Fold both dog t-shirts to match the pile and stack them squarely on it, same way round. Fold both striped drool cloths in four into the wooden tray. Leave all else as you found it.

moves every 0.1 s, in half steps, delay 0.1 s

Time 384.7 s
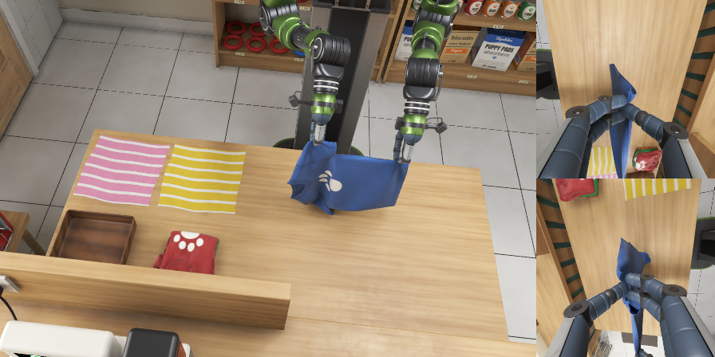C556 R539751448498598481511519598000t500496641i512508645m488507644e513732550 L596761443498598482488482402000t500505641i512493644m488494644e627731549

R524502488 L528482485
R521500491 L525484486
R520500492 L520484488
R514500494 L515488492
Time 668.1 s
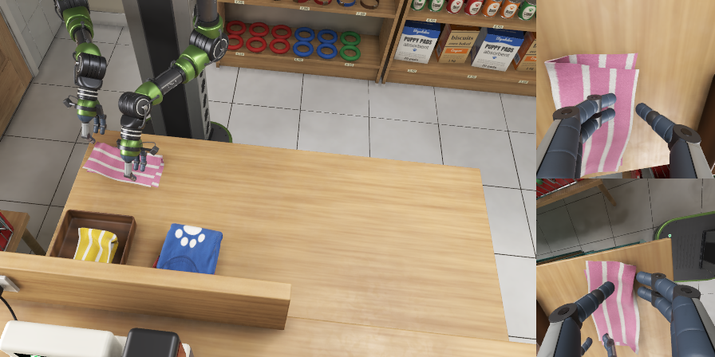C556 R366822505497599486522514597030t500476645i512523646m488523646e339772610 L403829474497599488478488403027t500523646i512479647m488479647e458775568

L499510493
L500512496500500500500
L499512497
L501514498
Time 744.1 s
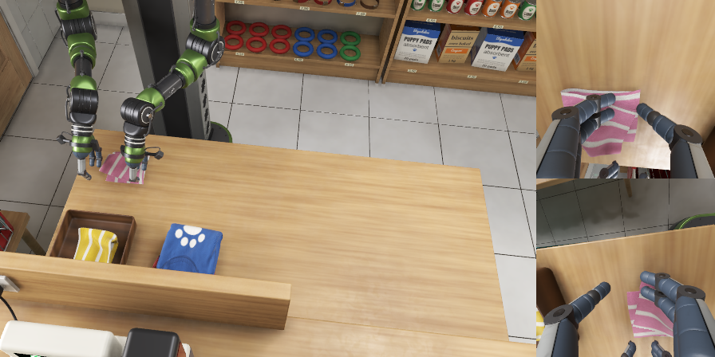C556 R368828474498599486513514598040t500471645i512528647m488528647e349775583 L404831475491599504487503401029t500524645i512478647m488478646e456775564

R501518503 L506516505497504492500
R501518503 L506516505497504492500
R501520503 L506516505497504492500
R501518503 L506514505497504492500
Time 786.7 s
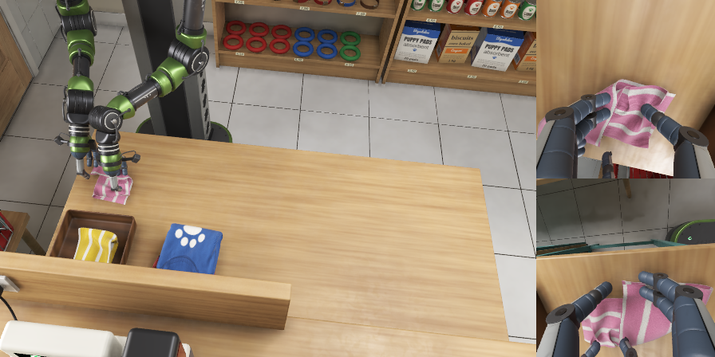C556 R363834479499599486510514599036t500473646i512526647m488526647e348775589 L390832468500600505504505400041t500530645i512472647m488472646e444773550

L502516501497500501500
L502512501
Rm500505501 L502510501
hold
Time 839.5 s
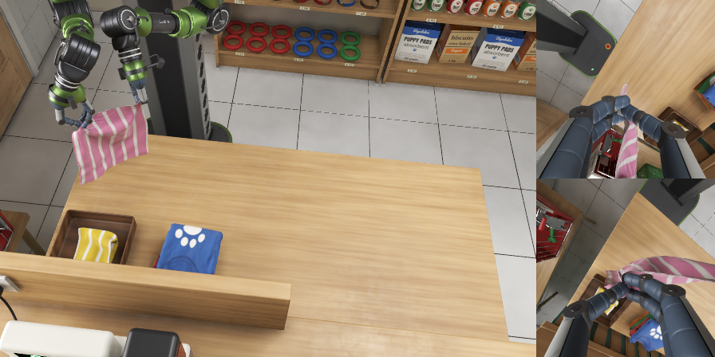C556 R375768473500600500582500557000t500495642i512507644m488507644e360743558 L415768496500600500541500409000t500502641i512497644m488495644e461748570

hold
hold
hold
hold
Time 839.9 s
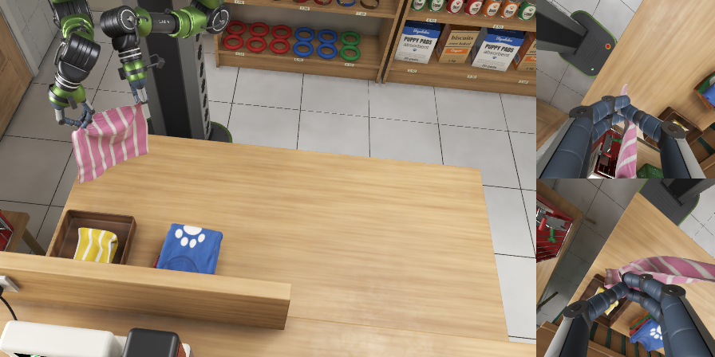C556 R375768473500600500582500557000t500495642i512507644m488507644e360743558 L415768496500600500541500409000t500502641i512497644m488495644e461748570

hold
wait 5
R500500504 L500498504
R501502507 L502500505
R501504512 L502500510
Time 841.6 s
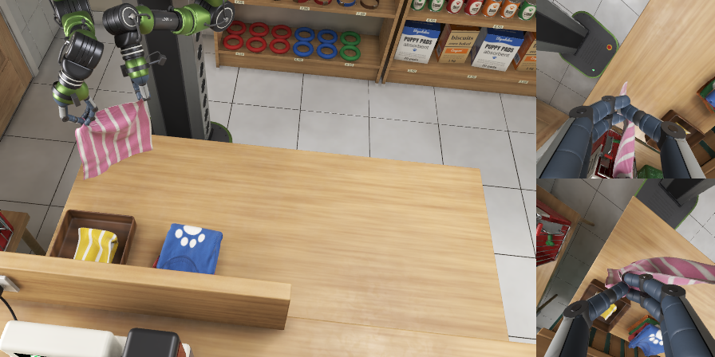C556 R375772479500600500583500556000t500495642i512507644m488507644e358745564 L416770501500600500542500409000t500502641i512497644m488495644e464747574

R501522537 L504512531
R502524535 L504512531500498500500
R500524534500502500500 L505512530500498500500
R499524531 L503512529
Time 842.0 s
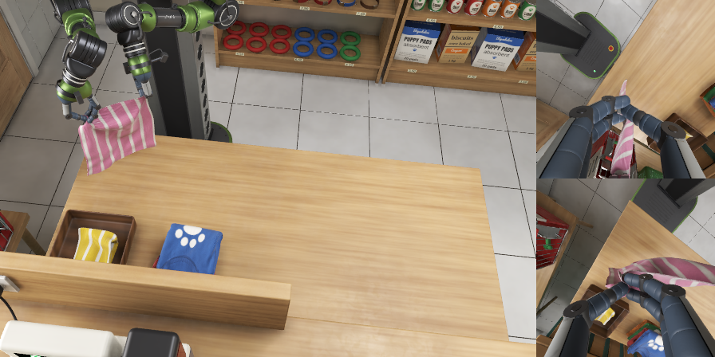C556 R375775484500600500584500555000t500495642i512507644m488507644e356746569 L416772505500600500543500410000t500502641i512497644m488495644e468747576

R500524530 L504514527500498500500
R500522525500502500500 L504514522
R500522522 L503514520
R500520518 L503512515
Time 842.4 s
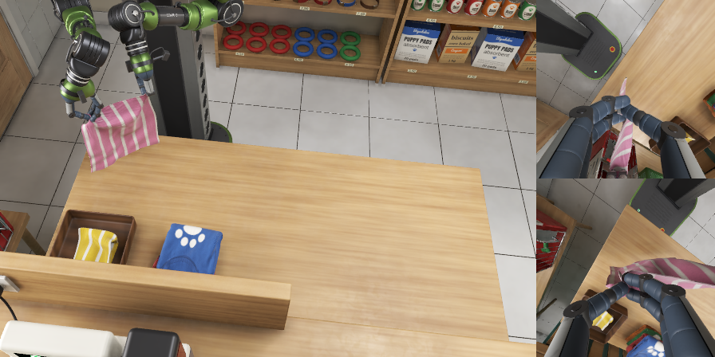C556 R375779488500600500584500554000t500495642i512507644m488507644e355747573 L417774509500600500544500410000t500502641i512497644m488495644e471746578

R500518513 L503512511
R501518507 L503512506
R502518501 L505514503
R505516494 L506516497
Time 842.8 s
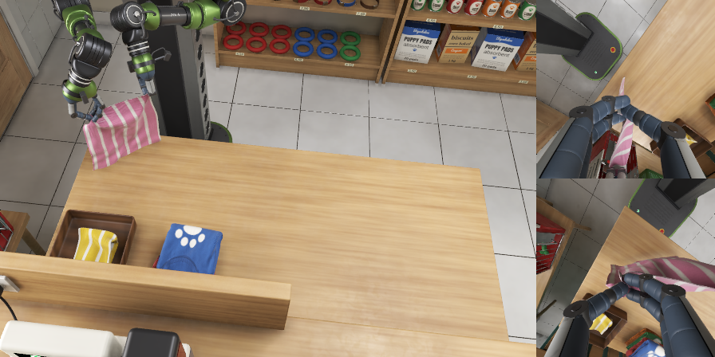C556 R375782490500600500584500554000t500495642i512507644m488507644e354747575 L417776511500600500544500410000t500502641i512497644m488495644e473746580

R508516489 L506516492
R510512485 L507514490
R511512483 L508512489
R509510482 L508510489
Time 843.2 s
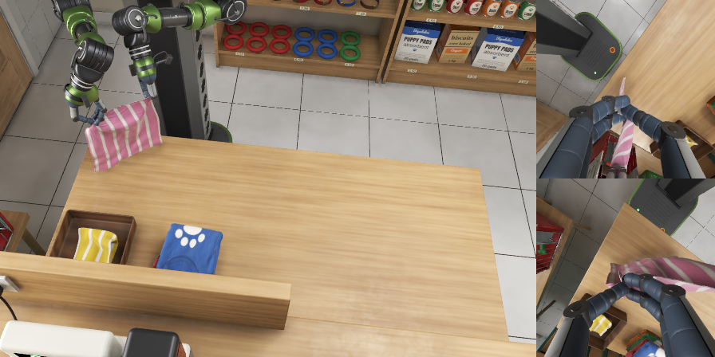C556 R377785489500600500584500554000t500495642i512507644m488507644e354747574 L418778510500600500544500410000t500502641i512497644m488495644e473746580

R509508482 L508510489
R509508482 L509508487
R511506483 L510508485
R512508481 L509506482
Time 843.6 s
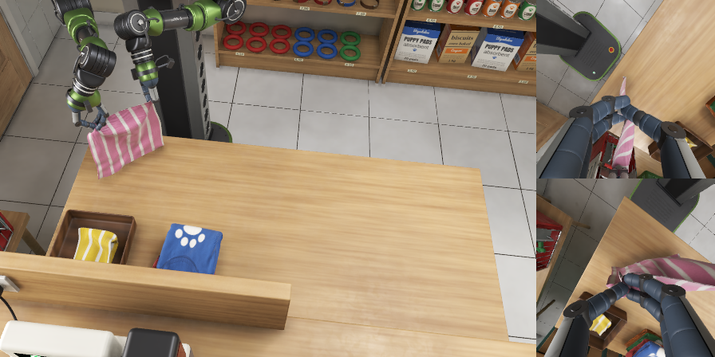C556 R378786486500600500584500554000t500495642i512507644m488507644e356747571 L420780508500600500544500410000t500502641i512497644m488495644e472746581

R514506478 L511506483
R512506477 L509506482
R512506477 L512506481
R514506478 L512506481
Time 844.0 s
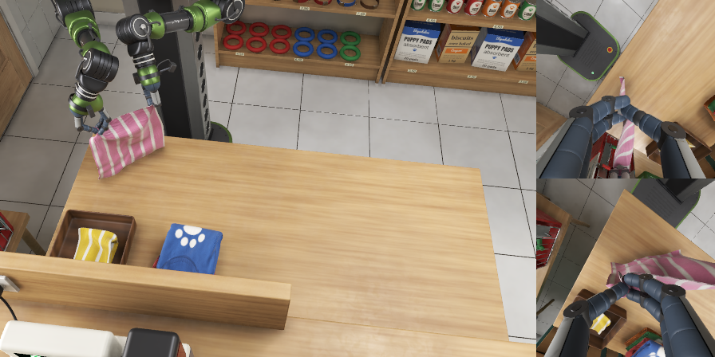C556 R380788482500600500584500554000t500495642i512507644m488507644e357746568 L421781505500600500544500410000t500502641i512497644m488495644e471746581

R515504476 L512506481
R514504478 L512506481
R512504477 L510506481
R512504477 L512504481
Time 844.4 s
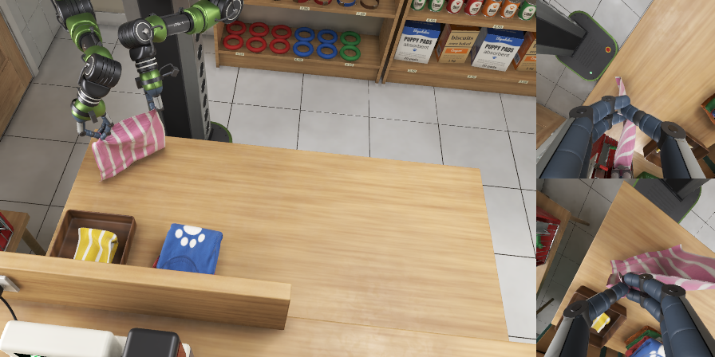C556 R382789479500600501584500554000t500495642i512507644m488507644e359745565 L423782501500600500544500410000t500502641i512497644m488495644e470746581

R511504479 L510504481
R513502480 L509502482
R512502481 L510502485
R510502485 L509502487
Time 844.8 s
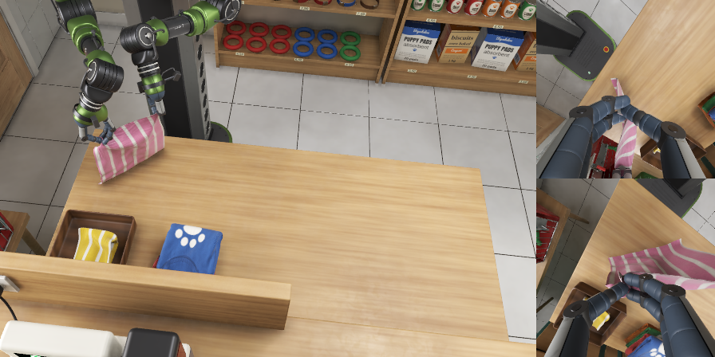C556 R384789475500600500584500554000t500495642i512507644m488507644e361744561 L425783498500600500544500410000t500502641i512497644m488495644e468746581

R507502486 L508502489
R507502488 L506502489
R506502489 L505502491
R504500493
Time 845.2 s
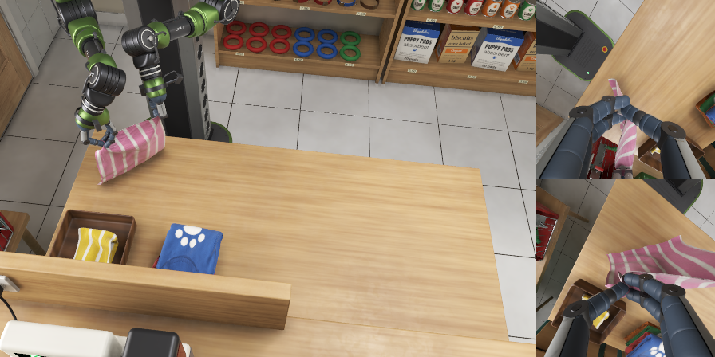C556 R386790472500600500584500554000t500495642i512507644m488507644e362743559 L426784496500600500544500410000t500502641i512497644m488495644e467746581

R503500495 L504500497
hold
hold
hold
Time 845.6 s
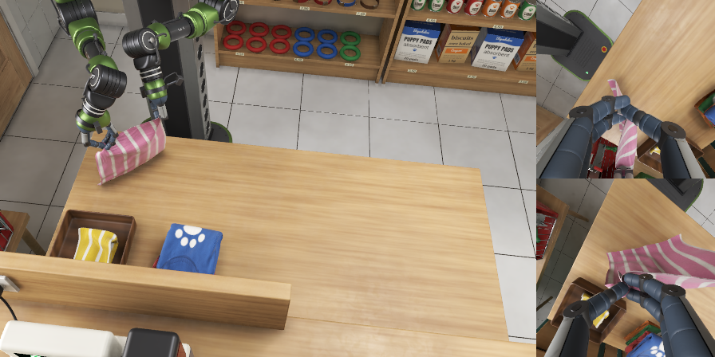C556 R387790471500600500584500554000t500495642i512507644m488507644e363742557 L427784495500600500544500410000t500502641i512497644m488495644e467747580

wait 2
R499500502 L500500500
R500502500 L501502498
R502504496 L502504496
R505506494 L503508495
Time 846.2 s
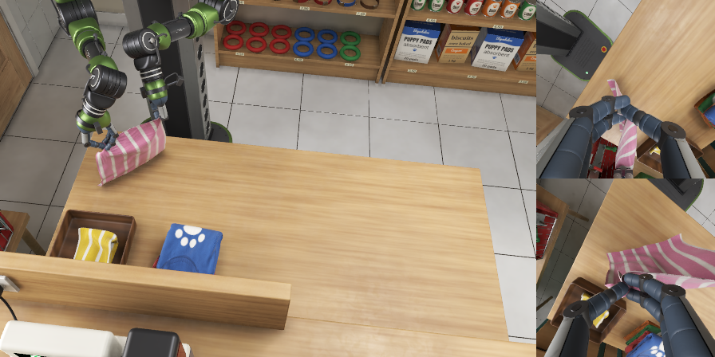C556 R387790471500600500584500554000t500495642i512507644m488507644e363742557 L427784495500600500544500410000t500502641i512497644m488495644e467747580

R507510490 L505510491
R508514489 L508514489
R507516486 L509516487
R508518484 L510516485
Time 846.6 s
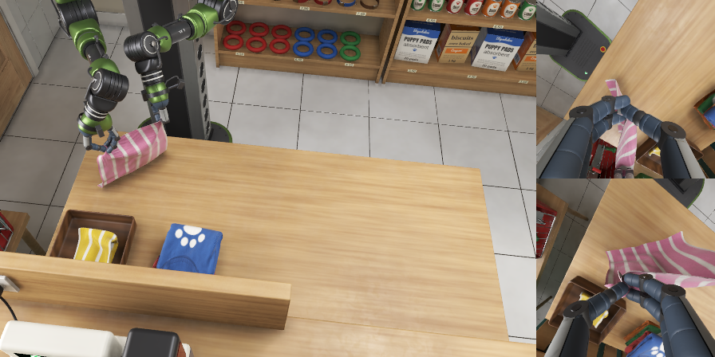C556 R388792469500600501584500554000t500495642i512507644m488507644e364742556 L428786493500600500544500410000t500502641i512497644m488495644e466747580

R509518482 L508518484
R509520482 L509518482
R511520483 L511520483
R512518481 L511520483
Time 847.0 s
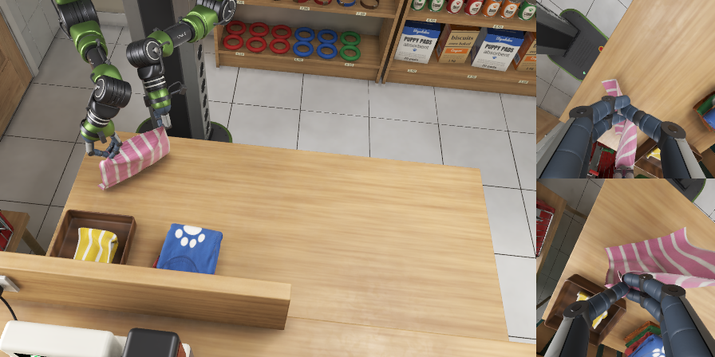C556 R389795466500600501584500554000t500495642i512507644m488507644e365741553 L429789490500600500544500410000t500502641i512497644m488495644e465747580

R512518481 L510520485
R508518484 L510518485
R508518484 L510518485
R508516484 L508518484
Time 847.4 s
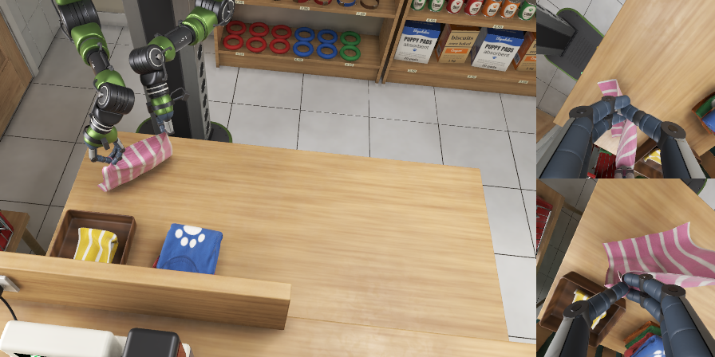C556 R391798463500600500584500554000t500495642i512507644m488507644e367739550 L431792487500600500544500410000t500502641i512497644m488495644e464747579

R508518484 L508518484
R509520482 L508520484
R510520481 L509520482
R509522482 L511522483
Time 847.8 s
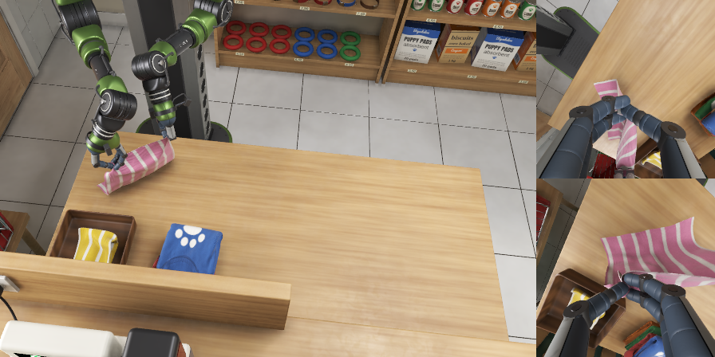C556 R393801460500600500584500554000t500495642i512507644m488507644e368737547 L433795485500600500544500410000t500502641i512497644m488495644e463747578

R510520481 L511522483
R510520481 L511522483
R511520483 L511522483
R511518483 L509520482
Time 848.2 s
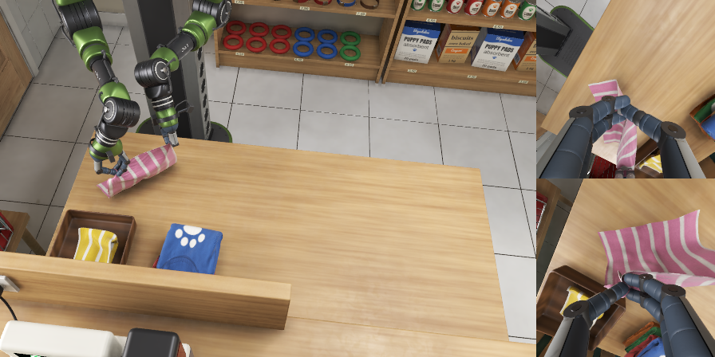C556 R394805457500600501584500554000t500495642i512507644m488507644e370735543 L434799482500600500544500410000t500502641i512497644m488495644e462747577

R510518485 L508518484
R508516484497500501500 L507516486
R507514488 L506514489
R505512491 L506512492
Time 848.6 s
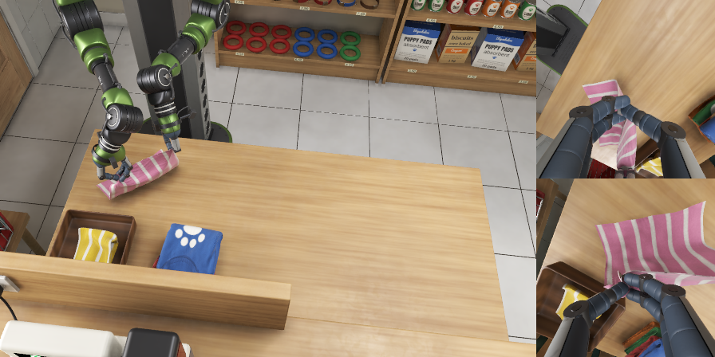C556 R396808454500600500584500554000t500495642i512507644m488507644e373732539 L436802479500600500544500410000t500502641i512497644m488495644e461748575

R504508493 L503510495
R502506496 L502506496
L501502498
hold
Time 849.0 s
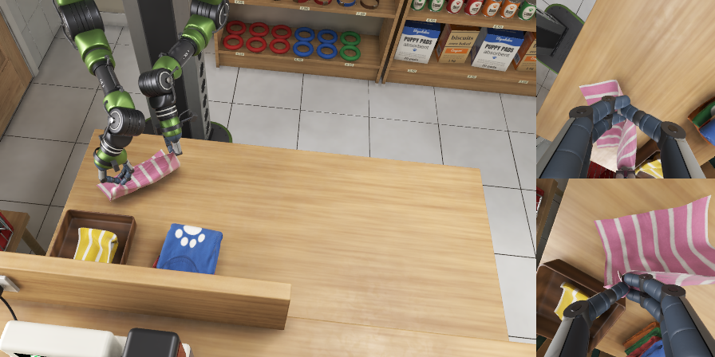C556 R397810453499600500584501554000t500495642i512507644m488507644e374730537 L437804478500600500544500410000t500502641i512497644m488495644e460748574

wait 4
R496498503
hold
hold
hold
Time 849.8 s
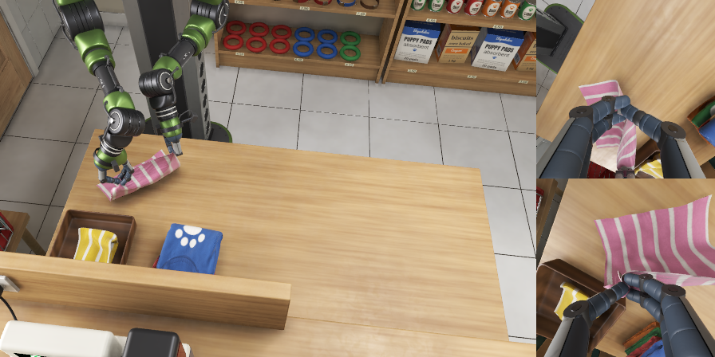C556 R397810453499600500584501554000t500495642i512507644m488507644e374730537 L437804477500600500544500410000t500502641i512497644m488495644e460748574

hold
R500500500 L498500504500498500500
R501502498 L498502504
R505504496 L495506504500496500500
R505508494500498500500 L495508504500496500500
R505512494 L495512506500494500500
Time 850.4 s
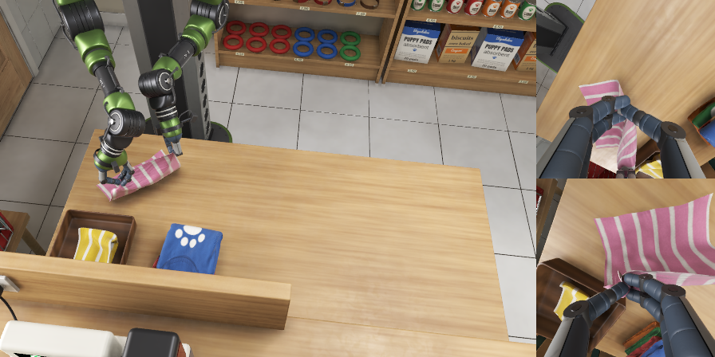C556 R397810452499600500584501554000t500495642i512507644m488507644e374730536 L437804478500600500545500411000t500502641i512497644m488495644e460748574

R506512492 L492512507500494500500
R504512493500498500500 L491512509500494500500
R503510495 L491512509500494500500
R501510498 L491510509
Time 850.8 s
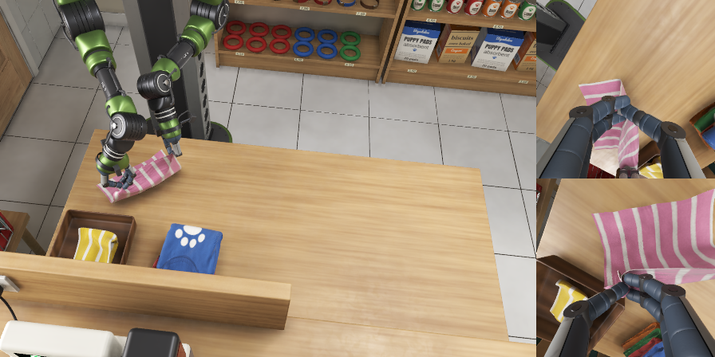C556 R398812451499600500584501555000t500495642i512507644m488507644e376727533 L436806478500600500548500412000t500502641i512497644m488495644e460748574

R499506502498498499500 L490510511498496499500
R495506504 L489508512496496498500
R493504510 L487506516495496497500
R490504511500498500500 L486506518495496497500
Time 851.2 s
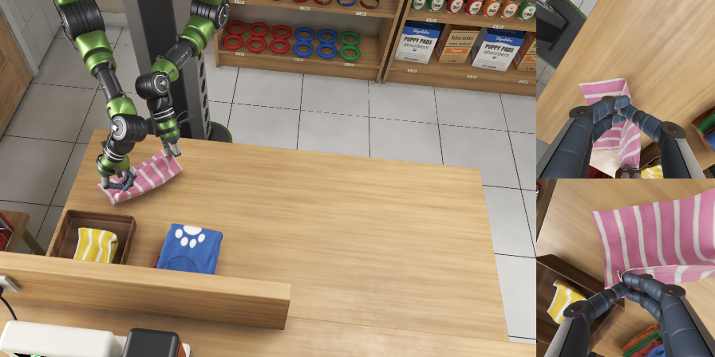C556 R398814451499600500583501555000t500495642i512507644m488507644e376727532 L434808480500600499550499413000t500502641i512497644m488495644e461748574

R489502512 L484506518493496496500
R487504516 L484506518493496496500
R487504516 L484506518491496495500
R486504518 L484506518491498495500
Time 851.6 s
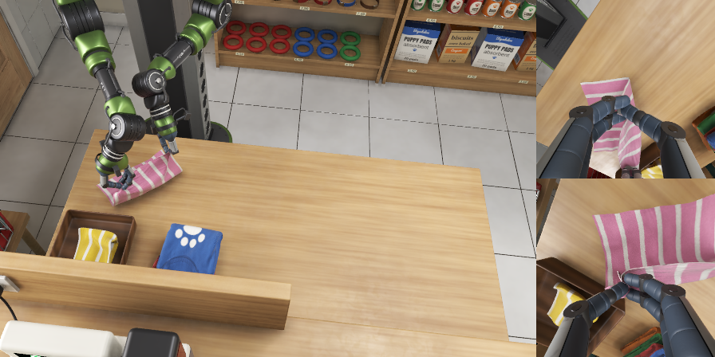C556 R397814452499600500583501556000t500495642i512507644m488507644e375728534 L432809482502600496552495415000t500502641i512497644m488495644e462747575

R485504515 L483506520492498494500
R486504518500498500500 L483508520492498494500
R487506516 L483508520492498494500
R487506516 L485510519491498495500
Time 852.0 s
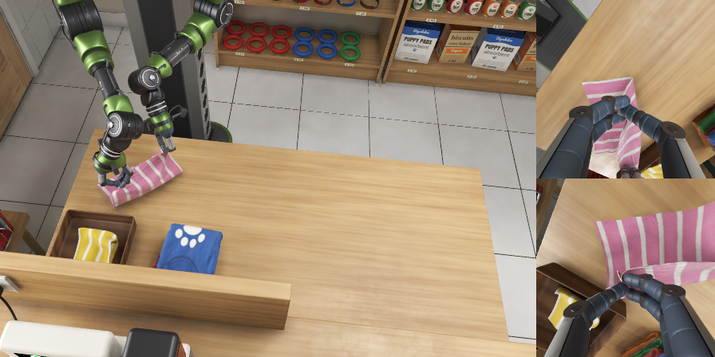C556 R395815454499600500583501556000t500495642i512507644m488507644e373731537 L430810484506599491553490416000t500502641i512497644m488495644e464747576

R487508516 L485510519493496496500
R487508516 L485512519493496496500
R487510516 L485514519491496495500
R487512516 L484516518491498495500
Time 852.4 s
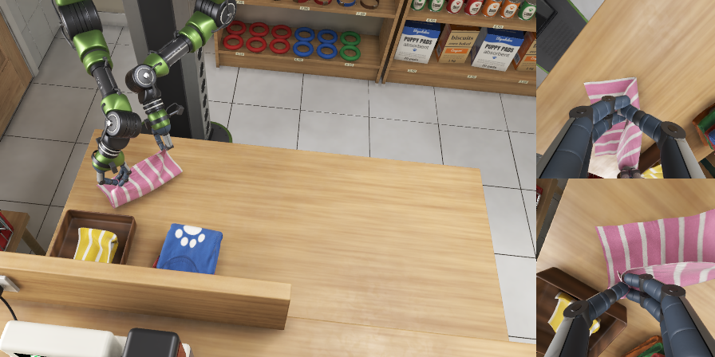C556 R393817456499600500582501557000t500495642i512507644m488507644e372733540 L427812487508599488554485417000t500502641i512497644m488495644e465747577

R487512516 L484518518491498495500
R487512516 L484518518492498494500
R487514516 L485520519492498494500
R489514517 L484518517492498494500
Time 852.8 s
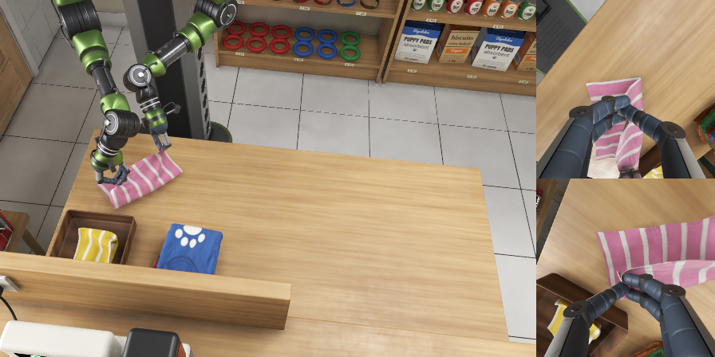C556 R391819458499600500582501557000t500495642i512507644m488507644e370734542 L425815490511598483554480418000t500502641i512497644m488495644e466747577

R489514517 L486520518491498495500
R489514517 L486518518491498495500
R487514516 L486520518491498495500
R487516516 L486520518494500495500
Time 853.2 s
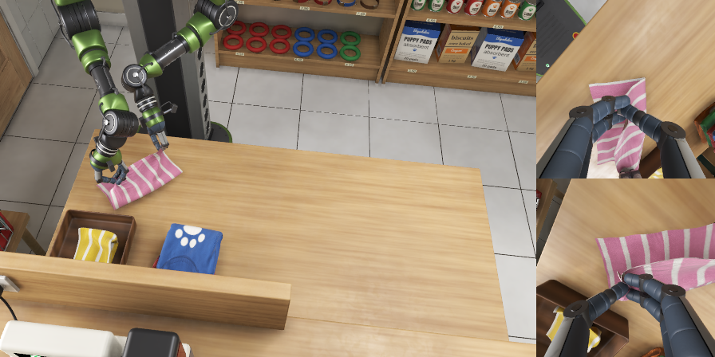C556 R389821461499600500582501557000t500495642i512507644m488507644e369736544 L423818492514597479554474420000t500502641i512497644m488495644e466747575

R487516516 L485520519494500495500
R487518516 L485522519494500495500
R486518518 L485524519493500496500
R486518518 L487524520493500496500
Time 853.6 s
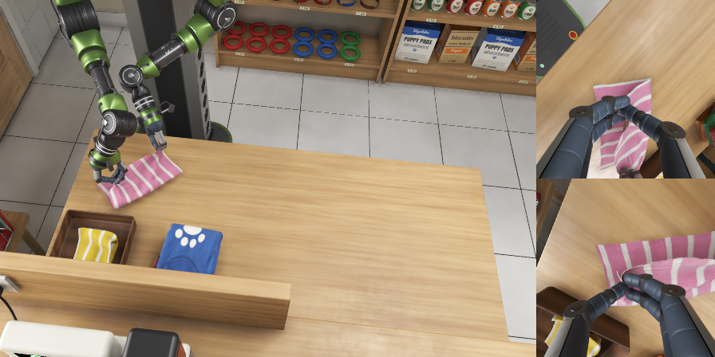C556 R388824463499600500582501557000t500495642i512507644m488507644e368737546 L421821494517595475554470421000t500502641i512497644m488495644e466747574

R487520520 L487524520493500496500
R488520519 L487524520493500496500
R489518517 L486522518493500496500
R490516515 L487520516496500495500
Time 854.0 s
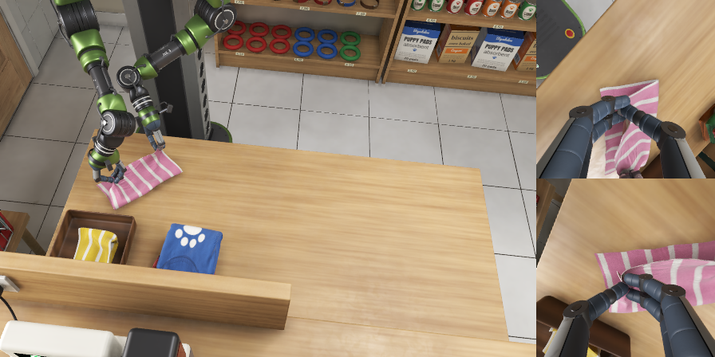C556 R386827465499600500582501557000t500495642i512507644m488507644e367738548 L419825497519594472553466422000t500502641i512497644m488495645e465747573

R491514513 L488518514496500495500
R492510511 L492512511
R494508508 L495510509
hold
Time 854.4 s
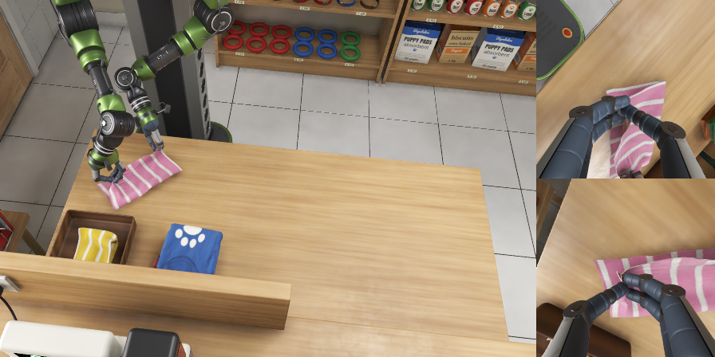C556 R384829467499600500582501557000t500495642i512507644m488507644e366739549 L418828499521593470552463423000t500502641i512497644m488495645e464748571

hold
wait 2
R499500502 L499500502
L498502504
R498504504 L497504505
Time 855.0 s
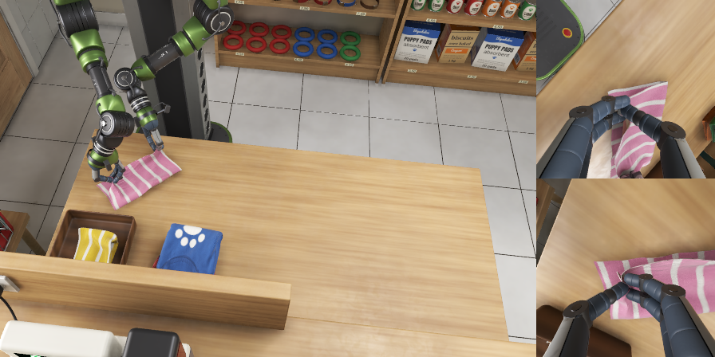C556 R384830467499600500582501557000t500495642i512507644m488507644e366739549 L417829499521593470552463423000t500502641i512497644m488495645e463748571

R497506505 L496506507
R496508507 L496508507501500503500
R494510508 L495510509
R494512508 L495512509504500502500
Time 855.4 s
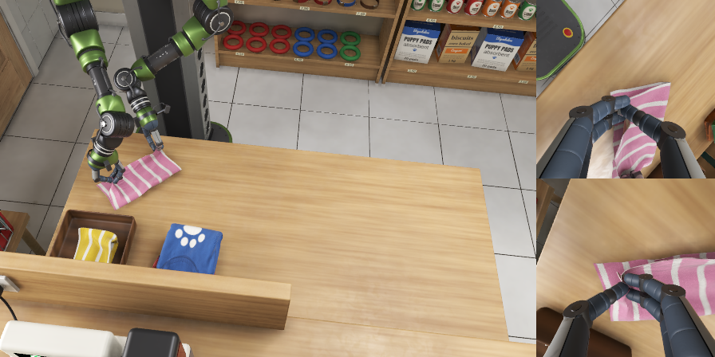C556 R384831468499600500582501557000t500495642i512507644m488507644e366739549 L417830500521593470552463423000t500502641i512497644m488495645e463748570

R494512508 L494512511
R495510506 L495512509504500502500
R496510507 L495510509
R497508505 L496508507
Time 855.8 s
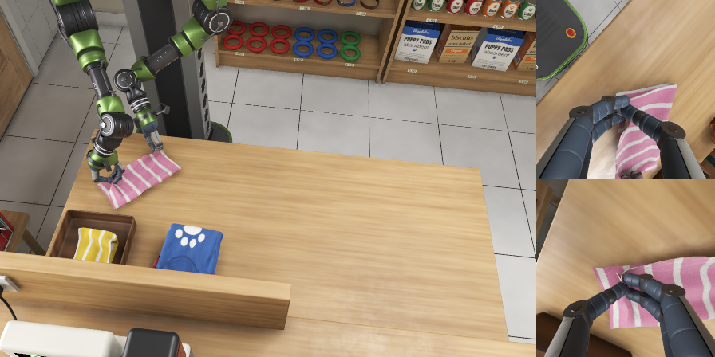C556 R383833469499600500582501557000t500495642i512507644m488507644e365739550 L416832501520594471553465423000t500502641i512497644m488495645e463748570

R497506505
hold
hold
hold
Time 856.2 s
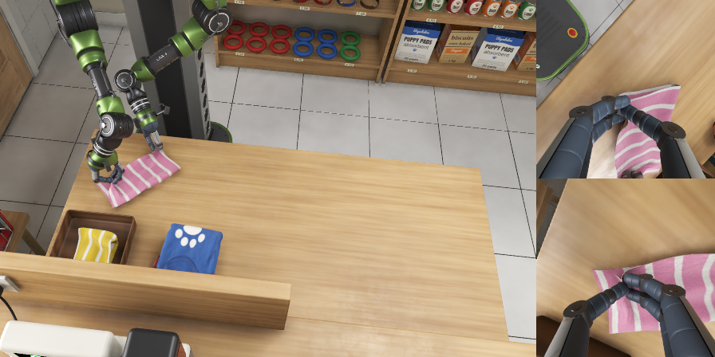C556 R382834469499600500582501557000t500495642i512507644m488507644e365739550 L416833501519594472553466422000t500502641i512497644m488495645e462748570

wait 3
Rt500511495i500491496m500491496
R497498501t500507497i500493498m500493498 Lt500494497i500505498m500508497
R496498500t500506498i500494498m500495498 Lt500504502i500496501m500499500
R494498499t500502499i500497499m500497499 L499498502502500501500t500511505i500491503m500493502
R495500497t500495502i500504501m500504501 Lt500513505i500490503m500491502
R495500497t500488503i500510502m500510502 Lt500515504i500490502m500489502
